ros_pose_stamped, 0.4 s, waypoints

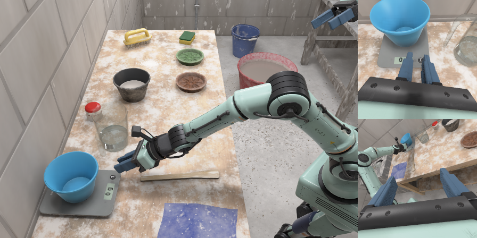R 252 -89 393, 38 81 -45, 72 -56 -41, 94. L 464 606 98, 62 54 -57, 58 -80 -14, 22. Camera -110 928 847, 53 -53 -66, -70 -71 0
right_pose: {position: {x: 0.2515, y: -0.0887, z: 0.3925}, orientation: {x: -0.805, y: -0.277, z: -0.364, w: 0.377}}
right_gripper: {position: 0.0940}
left_pose: {position: {x: 0.4636, y: 0.6057, z: 0.0976}, orientation: {x: -0.852, y: -0.241, z: -0.419, w: 0.200}}
left_gripper: {position: 0.0221}

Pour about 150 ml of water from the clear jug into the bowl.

right_pose: {position: {x: 0.2518, y: -0.0888, z: 0.3923}, orientation: {x: -0.805, y: -0.277, z: -0.364, w: 0.377}}
left_pose: {position: {x: 0.4642, y: 0.5937, z: 0.1137}, orientation: {x: -0.753, y: -0.197, z: -0.563, w: 0.278}}
left_gripper: {position: 0.0281}
